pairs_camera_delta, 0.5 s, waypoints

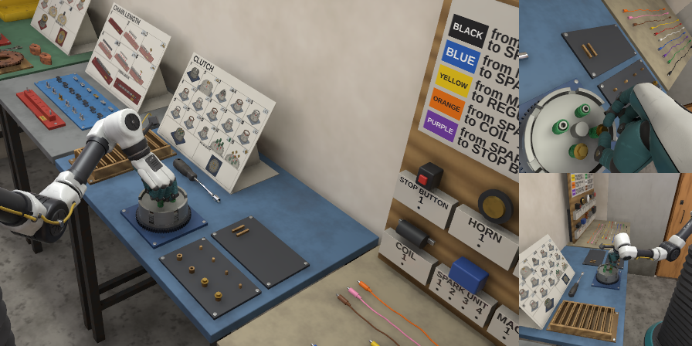R -261 70 1459, -14 80 59, 88 37 -29, 1, tips 17 35 106, 19 57 107, 7 44 64, -10 43 56, -22 42 51. Base. Camera 1852, 7 -82 -57

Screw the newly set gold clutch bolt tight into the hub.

position x=+0 y=+0 z=+1 grip=+5 thumb thumb_x=+1 thumb_y=-3 thumb_z=+0 index index_x=+0 index_y=+4 index_z=+0 middle middle_x=+0 middle_y=+0 middle_z=+6 ring ring_x=+0 ring_y=-1 ring_z=+4 little little_x=+0 little_y=-1 little_z=+2 | base forward=+0 left=+0 turn_left=+0.0
